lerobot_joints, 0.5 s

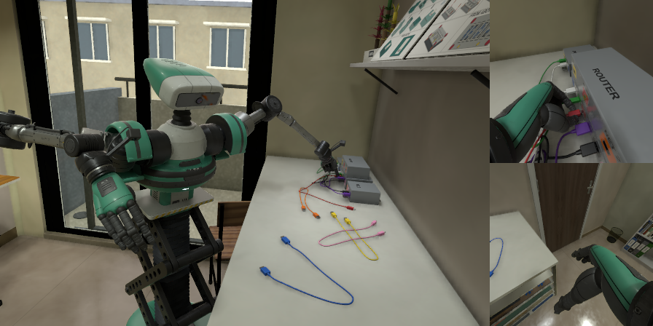R joints 63 117 -43 131 103 -47 53, 415 -337 215, 15 45 -88, 94 -34 -1, 96, tips 15 -12 123, 21 106 124, 4 106 125, -13 107 122, -28 104 102. L joints 33 116 -77 79 -115 37 -35, 196 865 37, 40 35 -85, 66 -75 1, 0, tips 13 -35 125, 16 -58 125, 7 -44 67, -10 -42 59, -21 -41 54. Torso joints 236. Base. Camera 1019 -631 568, -68 67 -29, 69 72 5
{"right_j1.pos": 62.8, "right_j2.pos": 116.7, "right_j3.pos": -43.3, "right_j4.pos": 131.2, "right_j5.pos": 102.8, "right_j6.pos": -47.0, "right_j7.pos": 53.4, "right_grip.pos": 100, "right_thumb_x.pos": 15.0, "right_thumb_y.pos": -12.0, "right_thumb_z.pos": 123.1, "right_index_x.pos": 21.1, "right_index_y.pos": 105.7, "right_index_z.pos": 124.2, "right_middle_x.pos": 4.0, "right_middle_y.pos": 106.3, "right_middle_z.pos": 125.3, "right_ring_x.pos": -12.5, "right_ring_y.pos": 106.7, "right_ring_z.pos": 121.6, "right_little_x.pos": -28.1, "right_little_y.pos": 104.4, "right_little_z.pos": 102.2, "left_j1.pos": 33.3, "left_j2.pos": 116.0, "left_j3.pos": -76.8, "left_j4.pos": 79.4, "left_j5.pos": -114.8, "left_j6.pos": 37.2, "left_j7.pos": -35.4, "left_grip.pos": 0, "left_thumb_x.pos": 13.5, "left_thumb_y.pos": -35.5, "left_thumb_z.pos": 124.6, "left_index_x.pos": 16.1, "left_index_y.pos": -57.9, "left_index_z.pos": 125.4, "left_middle_x.pos": 6.8, "left_middle_y.pos": -43.7, "left_middle_z.pos": 67.2, "left_ring_x.pos": -9.7, "left_ring_y.pos": -41.9, "left_ring_z.pos": 59.3, "left_little_x.pos": -21.3, "left_little_y.pos": -40.6, "left_little_z.pos": 53.9, "t1.pos": 236.0, "forward.pos": 0.0, "left.pos": 0.0, "turn_left.pos": 0.0}

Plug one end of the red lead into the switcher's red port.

{"right_j1.pos": 62.7, "right_j2.pos": 116.5, "right_j3.pos": -43.1, "right_j4.pos": 131.2, "right_j5.pos": 102.6, "right_j6.pos": -47.1, "right_j7.pos": 53.6, "right_grip.pos": 100, "right_thumb_x.pos": 14.9, "right_thumb_y.pos": -12.0, "right_thumb_z.pos": 123.1, "right_index_x.pos": 21.1, "right_index_y.pos": 105.6, "right_index_z.pos": 124.3, "right_middle_x.pos": 3.9, "right_middle_y.pos": 106.3, "right_middle_z.pos": 125.3, "right_ring_x.pos": -12.6, "right_ring_y.pos": 106.7, "right_ring_z.pos": 121.6, "right_little_x.pos": -28.2, "right_little_y.pos": 104.3, "right_little_z.pos": 102.2, "left_j1.pos": 33.2, "left_j2.pos": 115.8, "left_j3.pos": -76.5, "left_j4.pos": 79.2, "left_j5.pos": -114.8, "left_j6.pos": 37.5, "left_j7.pos": -35.6, "left_grip.pos": 0, "left_thumb_x.pos": 15.5, "left_thumb_y.pos": -38.8, "left_thumb_z.pos": 123.6, "left_index_x.pos": 16.1, "left_index_y.pos": -54.5, "left_index_z.pos": 124.6, "left_middle_x.pos": 6.8, "left_middle_y.pos": -43.8, "left_middle_z.pos": 69.2, "left_ring_x.pos": -9.7, "left_ring_y.pos": -40.9, "left_ring_z.pos": 61.6, "left_little_x.pos": -21.3, "left_little_y.pos": -39.6, "left_little_z.pos": 54.9, "t1.pos": 235.9, "forward.pos": 0.0, "left.pos": 0.0, "turn_left.pos": 0.0}
